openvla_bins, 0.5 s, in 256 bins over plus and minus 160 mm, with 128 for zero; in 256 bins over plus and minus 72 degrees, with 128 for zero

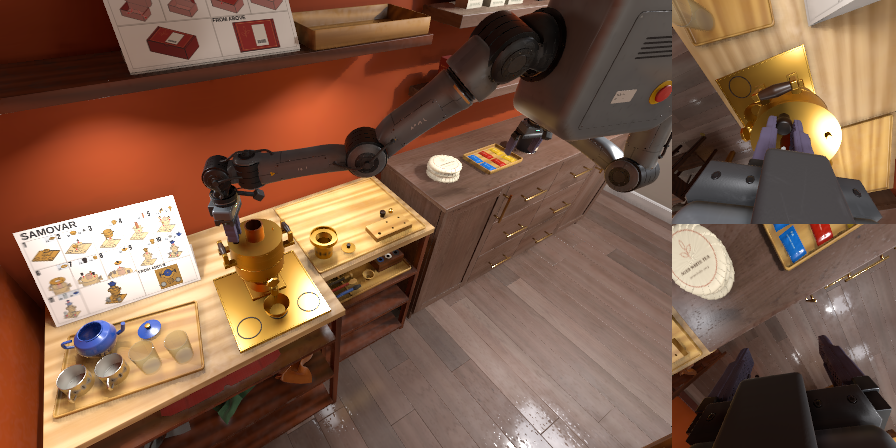R 713 -287 1337, -6 63 78, 98 -12 18, 94. L -290 29 986, -1 74 67, 2 -67 74, 22. Base. Camera 1732, 3 -74 -67

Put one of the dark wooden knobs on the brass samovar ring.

128 128 128 128 128 128 255 128 128 128 127 152 149 34 128 128 128
